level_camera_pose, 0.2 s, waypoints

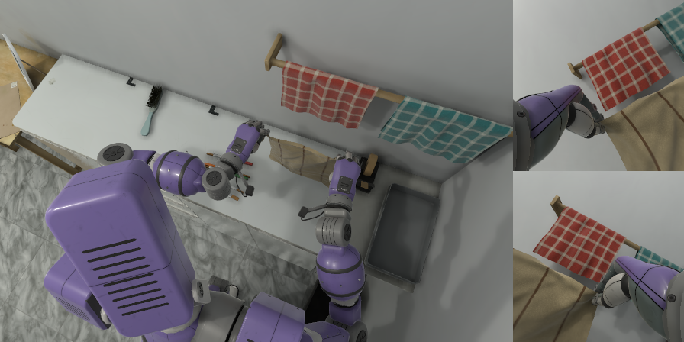R 163 859 360, 15 67 72, 28 -73 62, 0, tips 14 41 125, 21 50 125, 4 49 126, -13 47 122. L -49 858 453, 41 68 60, -27 73 -63, 0, tips 15 -41 125, 23 -50 126, 4 -46 124, -12 -47 122. Base. Camera 1965, -8 93 36, 100 8 0
R541715340515567572528427562000t500500500i500500500m500500500r500500500 L488714363541568560473573437000t500500500i500500500m500500500r500500500 B500500500

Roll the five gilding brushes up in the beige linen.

R544716345516568572527427563000t503518494i499490496m500495498 L490715368542568561473573437000t502484494i497511496m500501499
